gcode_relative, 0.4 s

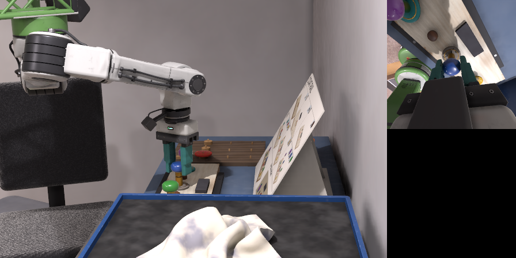R 547 -310 70, 0 0 -100, 39 -92 0, 38. Base. Camera -185 -1632 572, 49 83 -26, 86 -51 -3

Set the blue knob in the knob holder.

G91 G1 X-0.1 Y0.1 Z-0.2 A0.0 B0.0 C2.9 S26.0
